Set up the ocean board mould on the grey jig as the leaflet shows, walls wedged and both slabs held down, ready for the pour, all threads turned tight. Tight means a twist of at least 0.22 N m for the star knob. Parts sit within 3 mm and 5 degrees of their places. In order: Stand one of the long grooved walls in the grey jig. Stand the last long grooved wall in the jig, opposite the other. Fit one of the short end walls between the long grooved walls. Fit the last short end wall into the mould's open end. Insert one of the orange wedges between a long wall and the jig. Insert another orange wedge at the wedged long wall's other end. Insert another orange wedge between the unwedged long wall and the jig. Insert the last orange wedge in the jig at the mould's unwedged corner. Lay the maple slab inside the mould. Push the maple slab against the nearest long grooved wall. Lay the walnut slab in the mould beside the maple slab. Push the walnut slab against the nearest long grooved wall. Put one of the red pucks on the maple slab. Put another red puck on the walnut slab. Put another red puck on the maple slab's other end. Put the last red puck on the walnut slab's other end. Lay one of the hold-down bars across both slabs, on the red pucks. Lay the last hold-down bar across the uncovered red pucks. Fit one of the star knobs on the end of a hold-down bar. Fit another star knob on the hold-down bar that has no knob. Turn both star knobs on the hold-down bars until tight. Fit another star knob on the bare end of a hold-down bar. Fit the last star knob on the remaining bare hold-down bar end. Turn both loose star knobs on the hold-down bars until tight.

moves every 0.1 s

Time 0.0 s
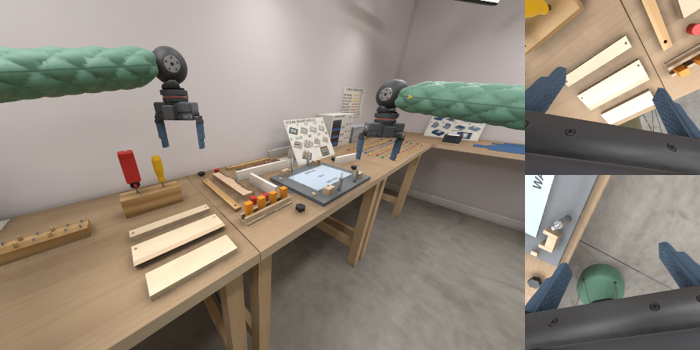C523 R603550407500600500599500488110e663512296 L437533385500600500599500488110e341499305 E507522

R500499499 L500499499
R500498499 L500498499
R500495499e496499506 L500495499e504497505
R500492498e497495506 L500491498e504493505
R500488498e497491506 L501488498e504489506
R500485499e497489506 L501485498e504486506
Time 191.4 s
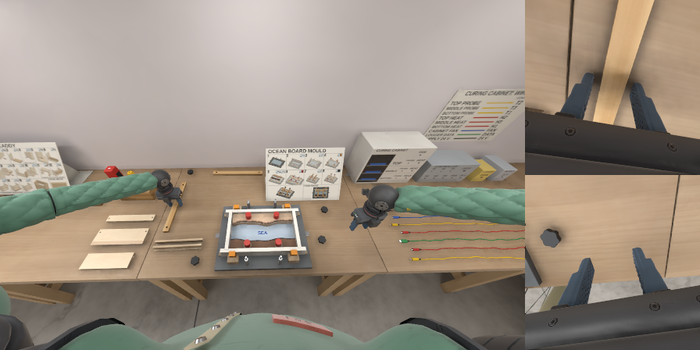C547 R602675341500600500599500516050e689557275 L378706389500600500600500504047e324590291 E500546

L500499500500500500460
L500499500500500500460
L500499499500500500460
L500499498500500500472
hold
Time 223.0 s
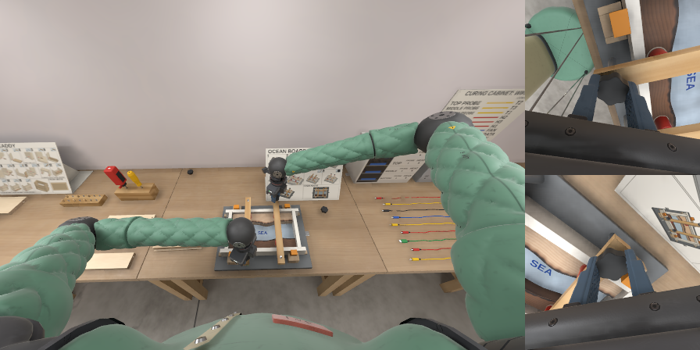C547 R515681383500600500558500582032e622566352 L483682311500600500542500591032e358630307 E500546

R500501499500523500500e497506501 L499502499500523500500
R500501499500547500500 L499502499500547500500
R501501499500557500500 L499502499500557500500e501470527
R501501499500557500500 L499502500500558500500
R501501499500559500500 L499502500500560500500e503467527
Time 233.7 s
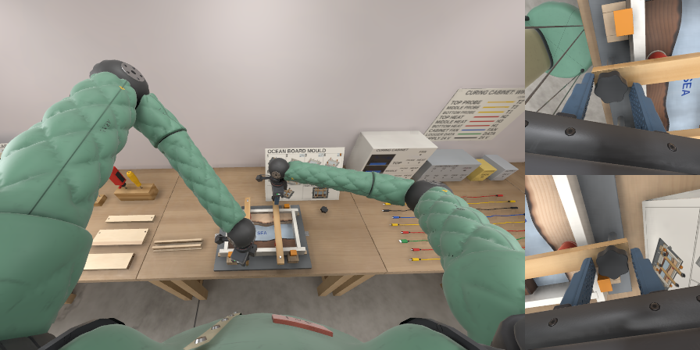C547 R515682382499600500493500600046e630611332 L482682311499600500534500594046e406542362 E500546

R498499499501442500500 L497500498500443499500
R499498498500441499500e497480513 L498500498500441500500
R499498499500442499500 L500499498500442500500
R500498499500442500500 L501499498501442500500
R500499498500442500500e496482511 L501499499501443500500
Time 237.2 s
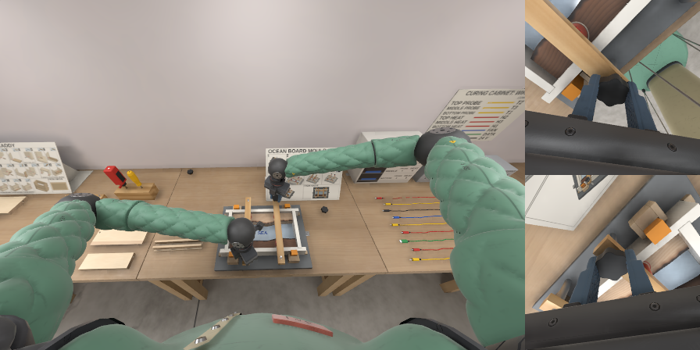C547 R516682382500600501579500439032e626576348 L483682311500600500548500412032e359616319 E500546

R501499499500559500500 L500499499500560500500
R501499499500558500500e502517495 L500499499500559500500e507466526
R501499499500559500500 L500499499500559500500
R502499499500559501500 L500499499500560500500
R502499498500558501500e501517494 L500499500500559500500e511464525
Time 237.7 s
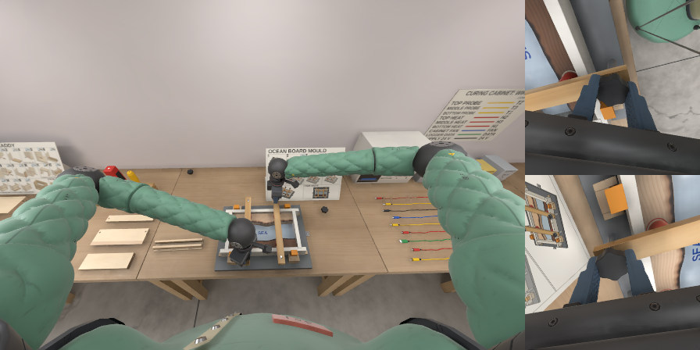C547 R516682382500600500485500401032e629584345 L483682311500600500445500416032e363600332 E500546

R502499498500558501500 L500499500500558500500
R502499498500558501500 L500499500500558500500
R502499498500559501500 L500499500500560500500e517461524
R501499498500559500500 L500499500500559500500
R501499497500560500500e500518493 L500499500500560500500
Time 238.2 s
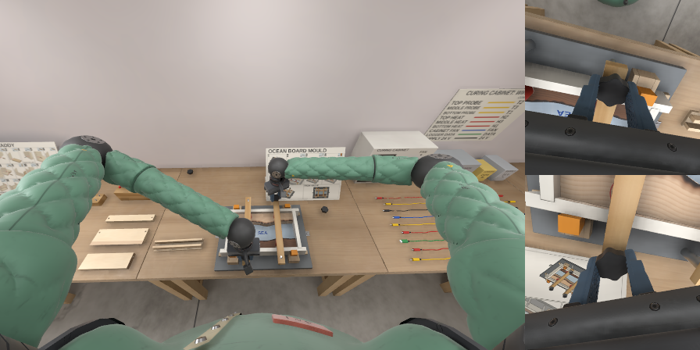C547 R516682382500600500406500466032e630593341 L483682311500600500400500506032e372581345 E500546

R501499497500559500500 L500499500500559500500
R501499497500558500500 L500499500500558500500e529456522
R501499497501558500500 L501499500500559500500
R501499497501559500500e498520492 L501499500500560500500
R501499497500558500500 L501499500500559500500
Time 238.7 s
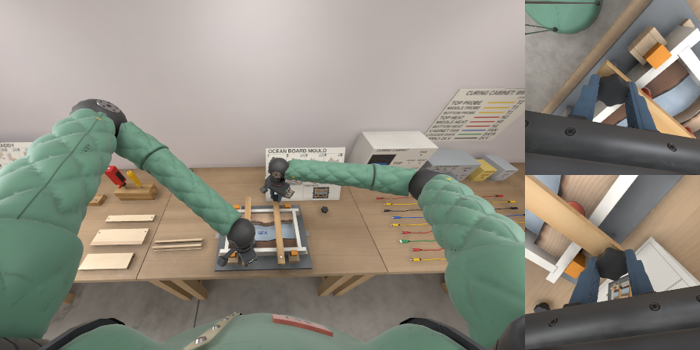C547 R516682382500600500424500565032e631603336 L483682311500600500457500590032e388560356 E500546

R500499497500558500500 L501499500500559500500
R500499498500557500500 L501499500500558500500
R500499498500552500500e495519493 L501499500500553500500
R500499498500542500500 L501499499500543500500
R500499498500523500500 L500499499500525500500
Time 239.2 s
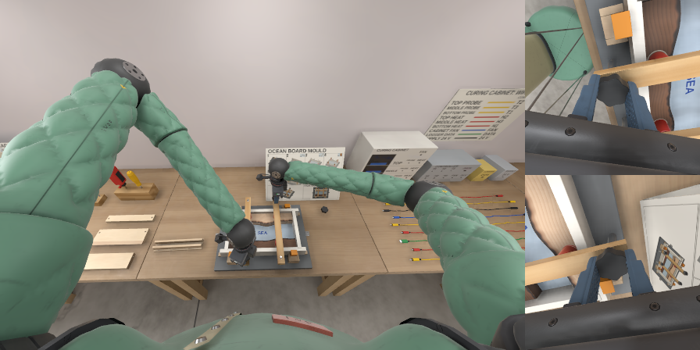C547 R516682382500600500503500600032e630612331 L482682311500600500543500590032e411539363 E500546

R500499498500507500500
L500499499
hold
R500499498500500500514 L500499499500500500514
hold
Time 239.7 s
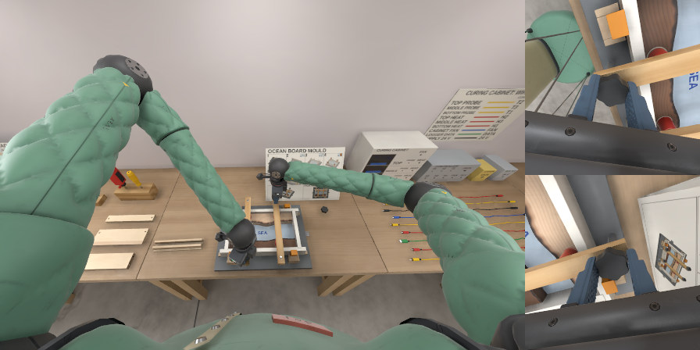C547 R516682382500600500506500600045e630613331 L482682311500600500546500589032e413537363 E500546

hold
hold
R499499499500492500500 L500500499500493500500
R498499499500471500500 L499500499501472500500
R498498499501452500500e497482512 L498499498501453500500e451537491
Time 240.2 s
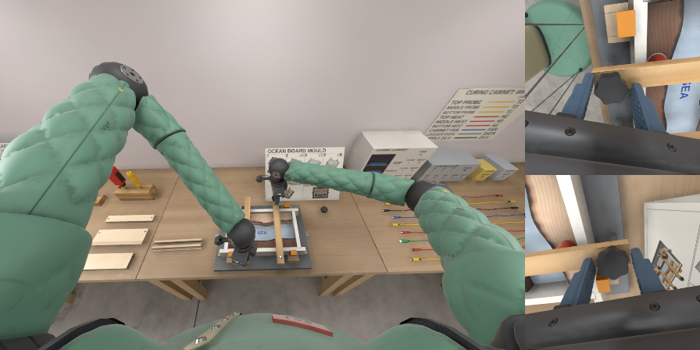C547 R515683382499600500478500598046e630612331 L482682311499600500521500598046e408541362 E500546

R498498499501443500500 L498499498500443499500
R498498499500442499500 L498500498500442499500
R499499498500441499500 L499500498500442500500
R500498499500442500500e497481512 L501499499501443500500
R501498499500442501500 L501499499501442500500
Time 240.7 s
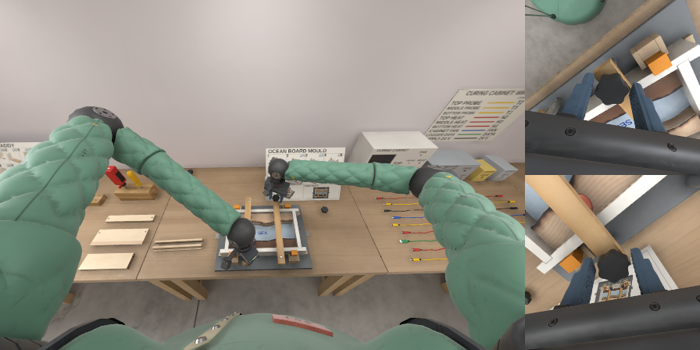C547 R516682382500600500404500529046e631601337 L483682311500600500425500566046e384564354 E500546

R501498500500441500500 L500500498500441500500
R500499499500441500500e494483511 L500499499500441500500
R499499499500442500500 L500499499501442500500
R500498499500442500500 L500500499501442500500
R500498499500442500500e494484509 L500500498500442500500
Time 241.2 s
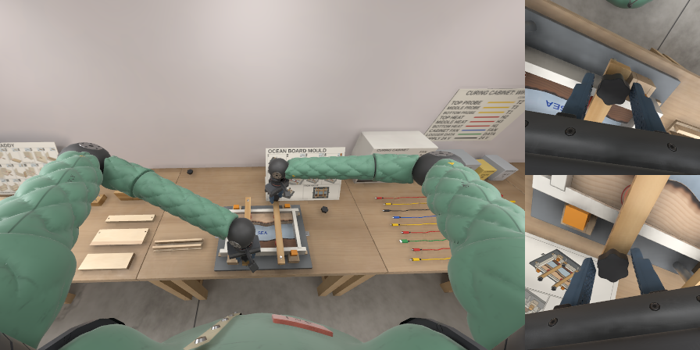C547 R516682382500600500429500430046e630591341 L483682311500600500406500466046e370585342 E500546

R500498499500442500500 L500500499500441500500
R500498499500442500500 L500499499501442500500
R500499499500442500500e493486509 L500500499501443500500e487530478
R500499499500442500500 L500499498501442500500
R500498499500441500500 L500499498500441500500
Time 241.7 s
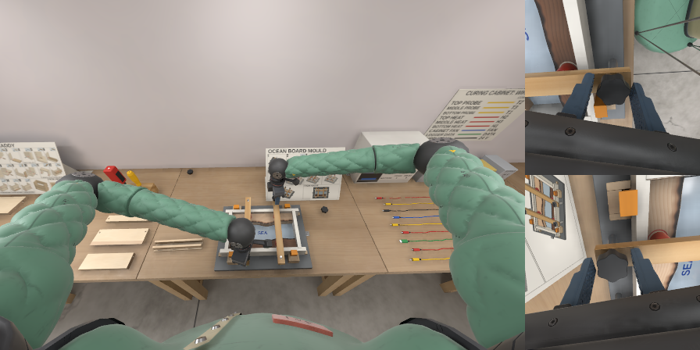C547 R516682382500600500527500404046e628582345 L483682311500600500485500401046e362603329 E500546

R500499498500441500500e491486508 L501499498500442500500e491529477
R500498499500442500500 L500500499501443500500
R500499499500441500500 L500500499501441500500e494527476
R501499499500442500500 L500499499500442500500
R501498499500442500500 L501499499500442500500
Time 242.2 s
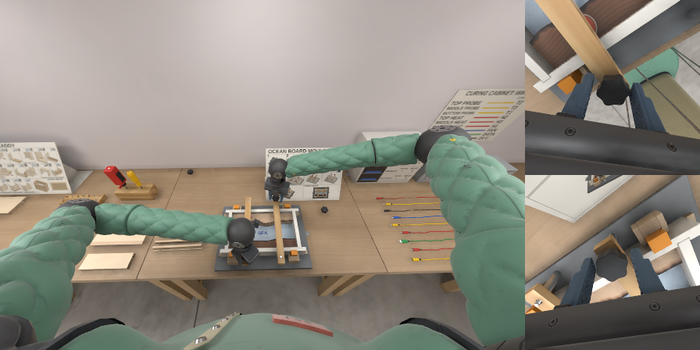C547 R516683382499600500598501478046e626574349 L483682311500600499579500439046e358619316 E500546

R501498499500443499500e490488508 L501500499501443500500e498527476
R500499499500450500500 L500499499501450500500
R500499499500459500460 L500499499500459500460
R500499499500477500460 L501499499500476500460
R500498499500492500460 L501499499501492500460
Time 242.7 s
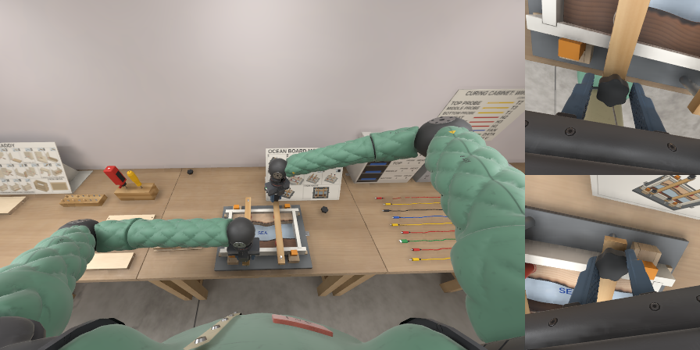C547 R516682382500600500589500545032e624569351 L483682311500600500600500505046e358631305 E500546

R501498499500499500468
hold
L500499498500500500500
hold
L500499499500500500467
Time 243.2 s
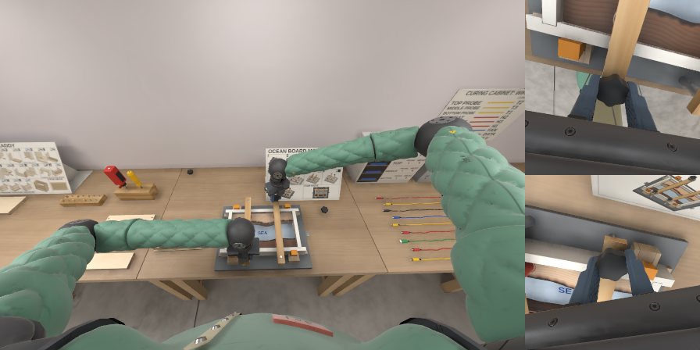C547 R516682382500600500589500546032e624569351 L483682311500600500600500504032e358631305 E500546

R500498499500506500500 L500499499500506500500
R500498499500526500500e498507500 L500499499500526500500e501484516
R500498499500547500500 L500499499500547500500
R501498499500556500500 L500499499500556500500e501468529
R501498499500558500500 L500499499500558501500
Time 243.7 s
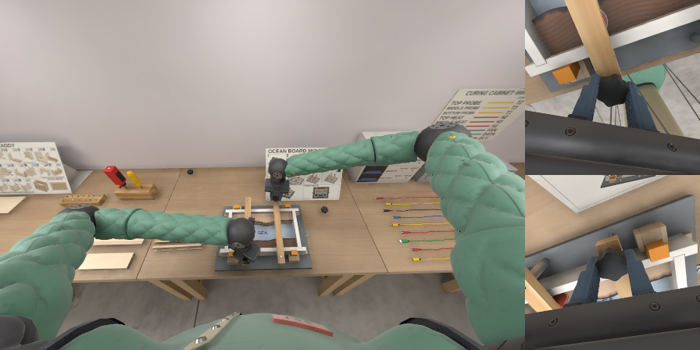C547 R516682382500600500598500480032e625573349 L483682311500600500581500441032e358623313 E500546

R501498499500558500500e501517496 L500499499500559501500
R501498499500558500500 L500499499500558501500
R501498499500559500500e501516496 L499499499500559500500e506467526
R501498499500558500500 L499499499500559500500
R501498499500558500500 L499499499500559501500
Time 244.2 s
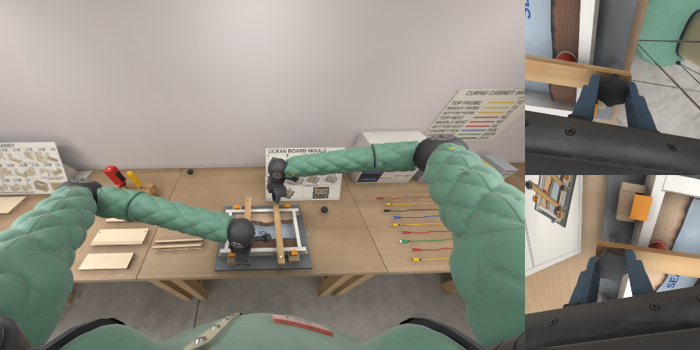C547 R515682382500600500530500405032e627580346 L483682311500600500488500401032e361607326 E500546

R502498499500558500500e502517494 L499499499501558500500e510466525
R502498498500559500500 L499499500501559500500
R502498498500559500500 L499499500501559500500
R502498498500558500500e500518494 L499499500501558500500
R502498498500559500500 L500499500501560500500
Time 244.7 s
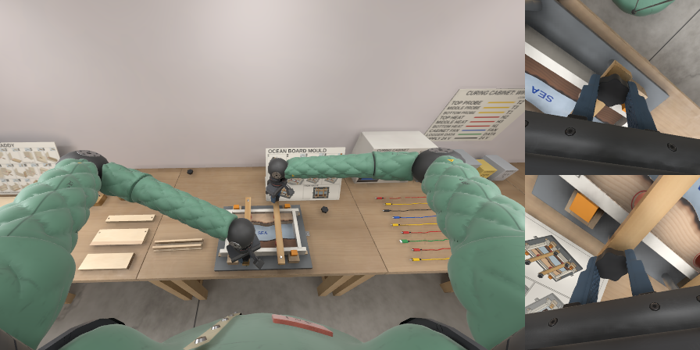C547 R515682382500600500439500421032e629589343 L483682311500600499412500453032e367590339 E500546

R502499498500558500500 L500500500501558500500e520460524
R501499498500558500500 L500500500501558500500
R501499497500558500500e500518493 L500500500501559500500
R501499497500559500500 L500500500501560500500
R501499497500558500500 L501500500501558500500
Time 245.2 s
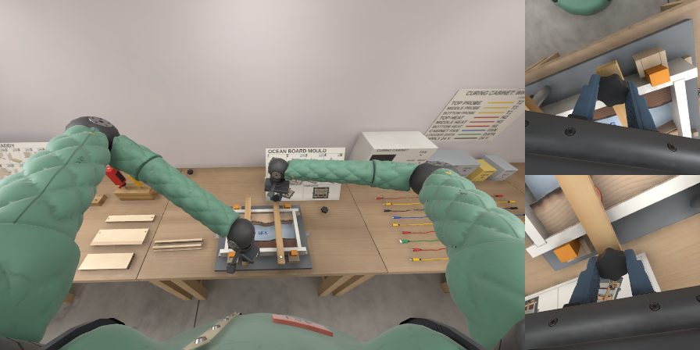C547 R516683382500600500403500525032e631598338 L483682311500600500422500563032e380570351 E500546

R501499497500558500500 L501500500501558500500
R500499497500558500500e497521492 L501500500501559500500
R500499497500558500500 L501500500500559500500
R500499498500557500500e496519493 L501500500500558500500
R500499498500552500500 L501500500500553500500
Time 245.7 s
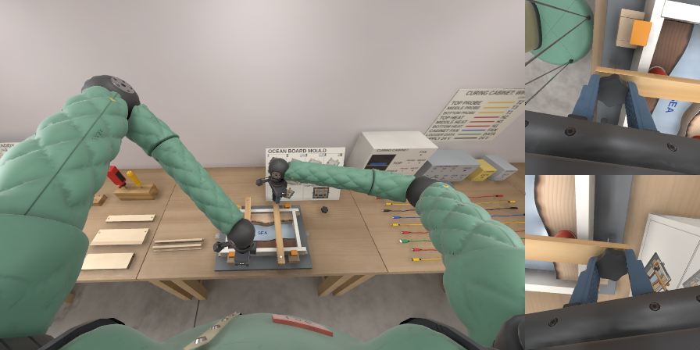C547 R516683382500600500473500596032e631608333 L483682311500600500516500599032e401547361 E500546

R500499498500544500500 L501500499500544500500
R500499498500526500500 L501499499500526500500
R500499498500510500500
L500499499500502500500
hold
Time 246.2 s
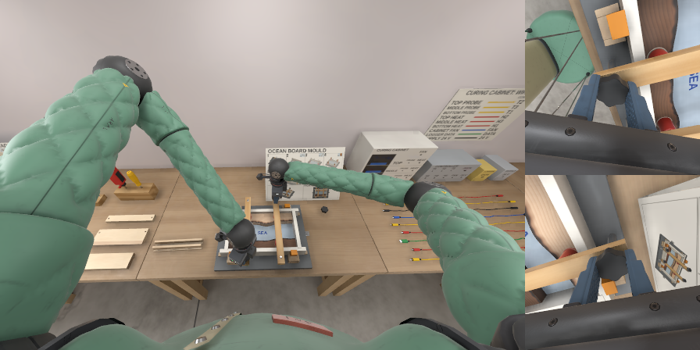C547 R516682382500600500506500600032e630613331 L482682311500600500546500589032e413538363 E500546

R500498498500499500514 L501499499500500500514
hold
hold
hold
hold
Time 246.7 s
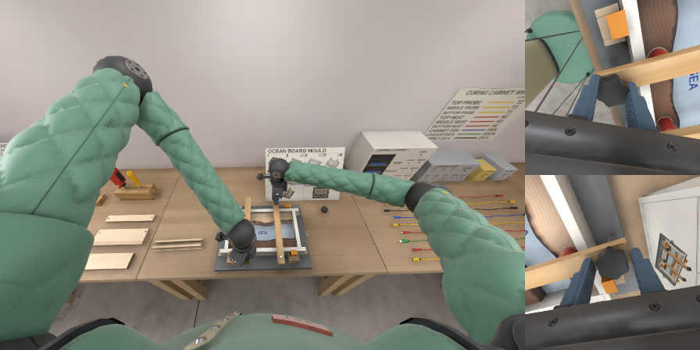C547 R516682382500600500505500600046e630613331 L482682311500600500546500589032e413538363 E500546

R499500499
hold
hold
R499498499500496500500 L498500498500496500500
R499498498501477500500 L498500498500477500500e472518496
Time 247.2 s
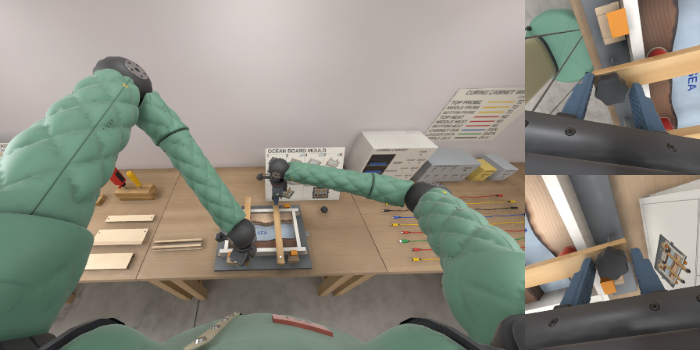C547 R515682382500600500499500600046e630613331 L482682311499600500540500591046e412538363 E500546

R498498498501455500500 L499499498501455500500
R498498499500444499500e496480514 L498499499501444499500
R498498500500441499500 L498500499500441499500
R499499500500442500500 L499500499500442500500
R500499499500441500500e497481511 L501499498500441500500
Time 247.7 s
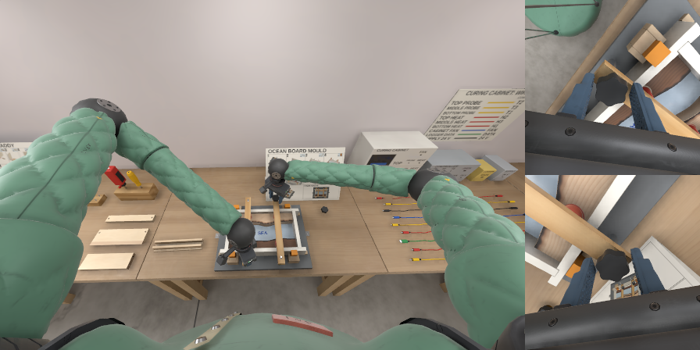C547 R516683382500600500415500552046e631603336 L483682311500600499444500583046e389560356 E500546

R501498499500442500500 L501499498501442500500
R501497499500441500500 L500500498501441500500
R500499498500441500500e495483511 L500500499501442500500
R499499499500442500500 L500499499500442500500
R499498499500442500500 L499499499500442500500
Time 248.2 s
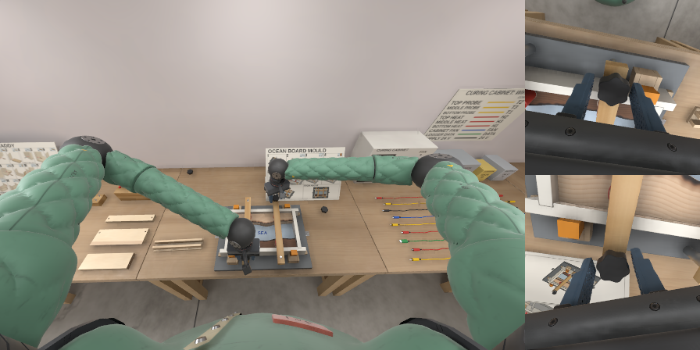C547 R516683382500600500413500450046e630593341 L483682311500600499401500490046e372581345 E500546

R500498499500442500500 L499499499501442500500
R500499499500442500500e493483510 L500500499501442500500
R500498499500442500500 L501500498500442500500
R501498499500440500500 L501500499500441500500e486530477
R500499499500442500500 L500499499501442500500
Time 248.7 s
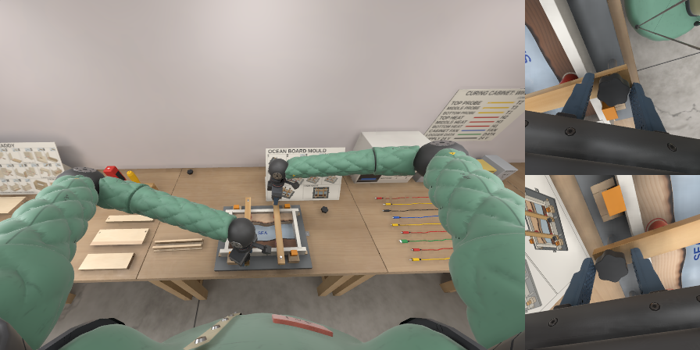C547 R516683382500600500502500400046e629584345 L483683311500600500460499408046e363600332 E500546

R500499499500443500500 L500499499501442500500
R500499498500441500500 L500500498500441500500e491530476
R500498499500440500500 L500499499500441500500
R500498499500442500500e490485509 L501499499501442500500
R500498499500443499500 L501499498501443500500
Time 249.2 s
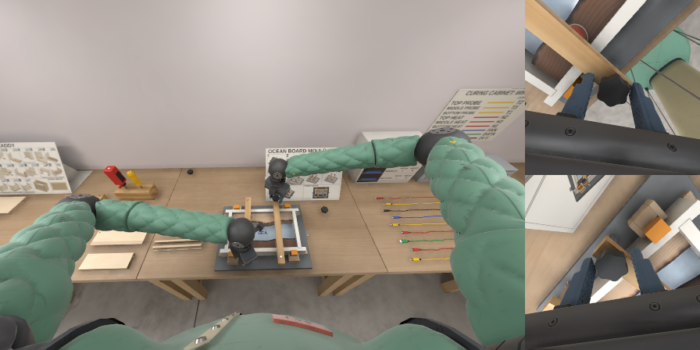C547 R516683382499600500583501445046e626576348 L483682311500600500553500415046e359616319 E500546

R501499499500442499500 L500499498500442500500e497525477
R501499499500442500500 L500500499500443500500
R500498499500448500500 L500500499501448500500
R500498499500455500460 L501500498501455500460
R500499499500472500460 L501499499501472500460
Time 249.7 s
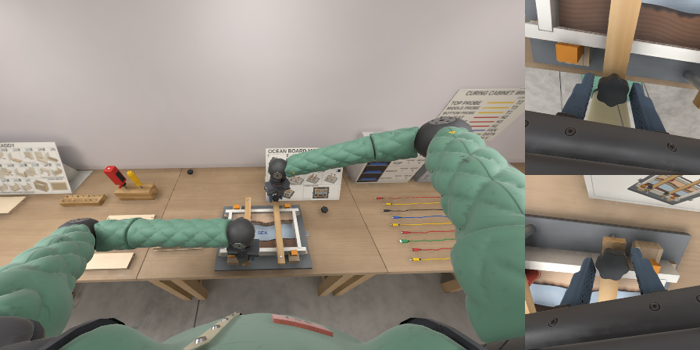C547 R516683382500600500591500542046e624569351 L483683311500600500600500501046e358630306 E500546

R501499499500489500460 L501499499500489500460
R501499499500499500460 L500499500500499500463
L500499499
Le500495505
R500499499500503500500 L500499499500503500500
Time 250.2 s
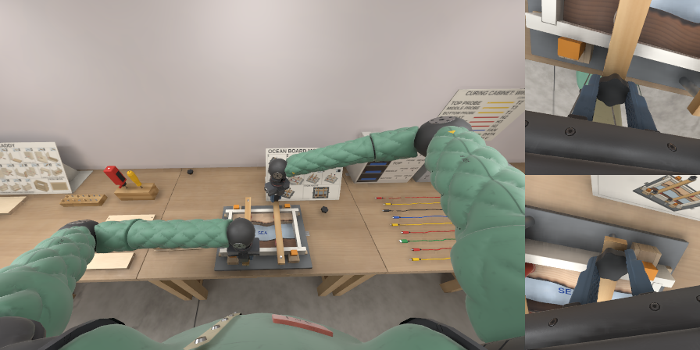C547 R516683382500600500589500546032e624569351 L483683311500600500600500505032e358631305 E500546

R500499499500521500500e497504501 L500499499500521500500
R500499499500543500500 L500499499500544500500
R501499499500555500500 L500499499500556500500
R501499499500558500500 L500499499500558500500e502469529
R501499499500559500500 L500499499500559500500
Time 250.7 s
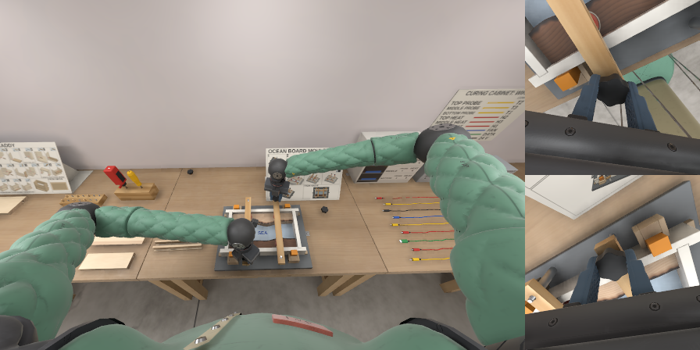C547 R516682382500600500594500465032e625573349 L483682311500600500571500430032e358621315 E500546

R501499499500558500500e501516496 L500499499500559500500
R501499499500558500500 L500499499500559500500
R501499499500558500500 L500499499500559500500
R501499499500559500500e502518495 L500499499500559500500e508466527
R502499499500559501500 L500499499500559500500
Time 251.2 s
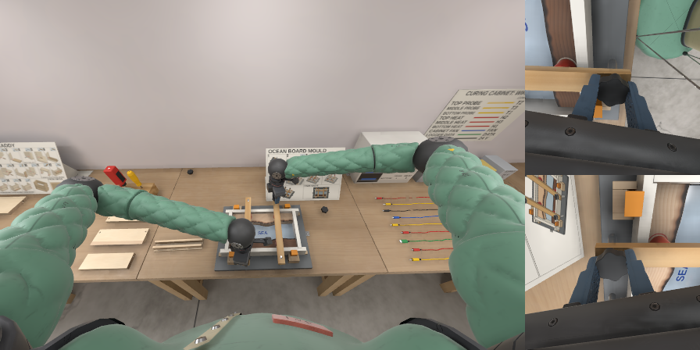C547 R516683382500600500515500401032e628581346 L483683311500600500473500404032e361606328 E500546

R502499498500559501500 L500499499500560500500
R502499498500558500500e501518494 L500499499500559500500e512464525
R501499498500558500500 L500499499500558500500
R501499498500558500500 L500499499500558500500
R501499498500558500500e501518493 L500499499500559500500
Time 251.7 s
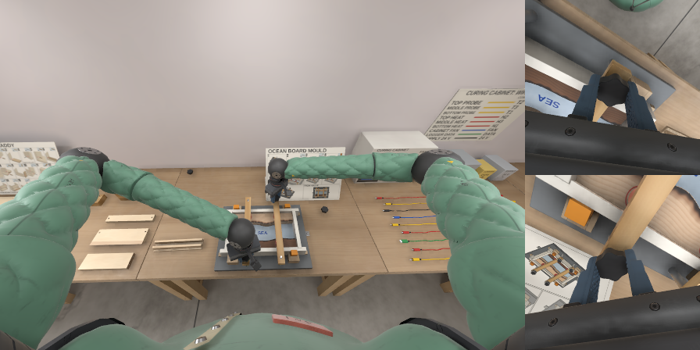C547 R516683382500600500421500439032e630590342 L483682311500600500403500476032e368588340 E500546

R501499498500559500500 L500499499500560500500
R501499498500558500500 L500499499500559500500e525457524
R501499497500558500500 L500499499500559500500
R501499497500557500500 L500499499500559500500
R501499497500550500500e498516494 L500499499500560500500
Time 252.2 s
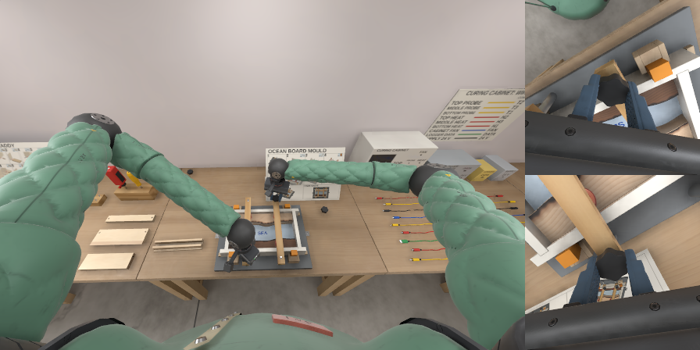C547 R516683382500600500407500537032e631600337 L483683311500600500432500573032e382568352 E500546

R501499497500539500500 L500499499500560500500
R500499498500522500500 L500499500500551500500e519476509
R500499498500510500500 L500499500500540500500e509486504
L499499499500525500500
L500499499
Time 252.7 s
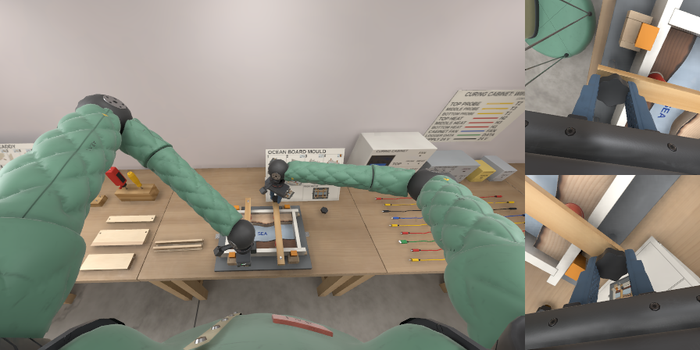C547 R516684382500600500420500560032e630603336 L483684311500600500493500600032e392558357 E500546

hold
hold
R500499498500501500518 L500499499500503500518
hold
L500499499
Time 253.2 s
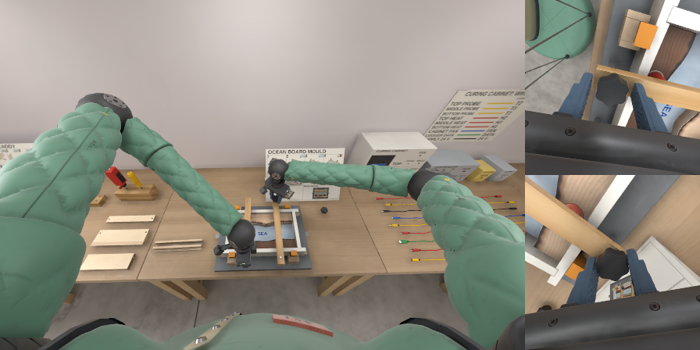C547 R516684382500600500420500560035e631603336 L483684311500600500495500600050e392557358 E500546

hold
R500498498
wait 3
R499499499
hold
R498499499
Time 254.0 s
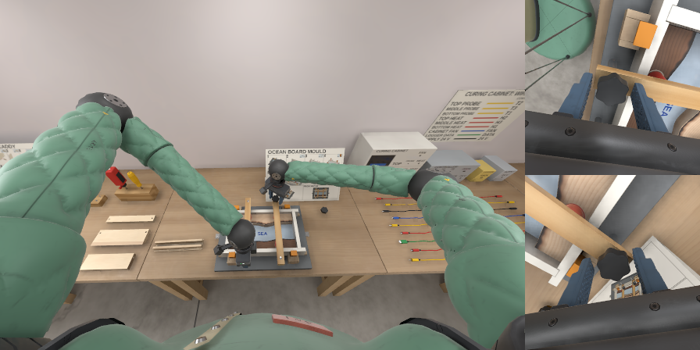C547 R516684382500600500421500561050e631603336 L483684311500600500496500600050e392557358 E500546

L499499498
hold
hold
hold
R500487499 L500488498
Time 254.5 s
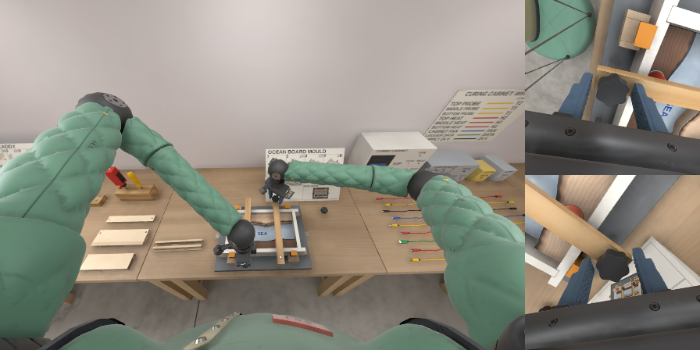C547 R515684382500600500421500561050e630603336 L483684311500600500496500600050e392557358 E500546

R501476499 L499477499501499500500
R505473499501496500500 L497475503501496500500
R512478498500490500500e502495500 L493480507500492500500e479484492
R524483499500482500500e517483495 L485484517500484500500e454500481
R534488499500475500500 L477489526500477500500e441509473
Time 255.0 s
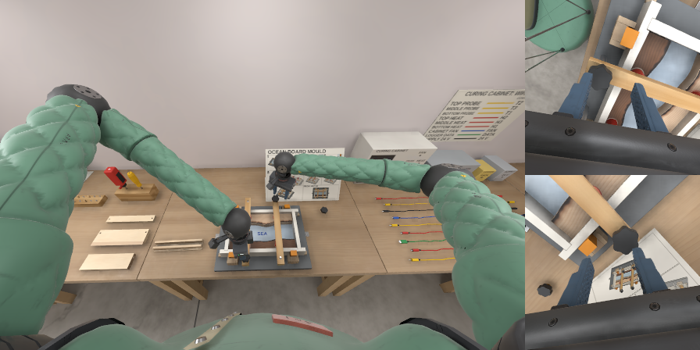C547 R523673382500600500410500545050e636597334 L478673316500600500478500598050e382551354 E500546

R541492499500470500500 L471495533500471500500e443508470
R543497498500468500500 L471499536500469500500e444518466
R547498499500467500500 L470502538500467500500e447519465
R549500498500466500500 L468505538500466500500
R552501498500464500500 L467505542500464500500
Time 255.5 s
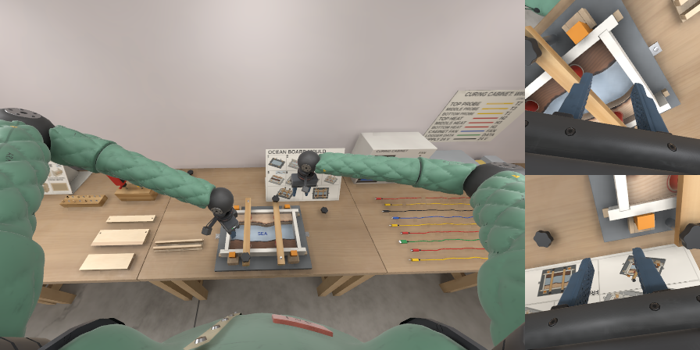C547 R548672382499600500401500486050e654587324 L463674336500600499428500569050e355557336 E500546

R553502497500463500500 L468506542500463500500
R554502497500462500500 L467505543501463500500
R552502498500463500500e522484478 L467505542501464500500
R552503498500463499500 L466506543501464500500
R551503499500463499500 L466507543501464501500e490504490
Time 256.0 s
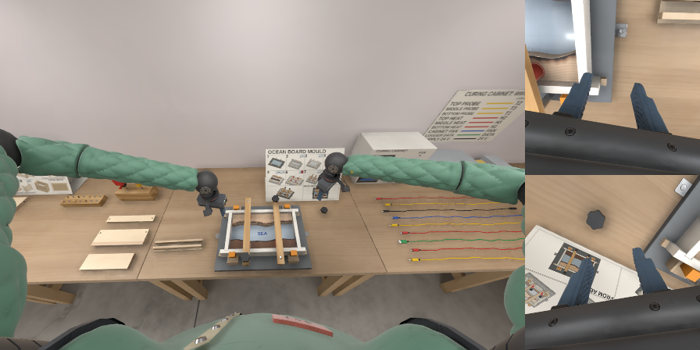C547 R575674382500600500432500427050e669578309 L445678360501600500400501508050e341560324 E500546

R551504498500464500500 L467506542500464501500e494503494
R551503498500464500500 L467505543500464500500e496506495
R549503498500466500500 L467506543501464500500e497508496
R540502498500471500500 L467506542501464500500e500508499
R525501498500482500500 L466507543501463500500e503509502
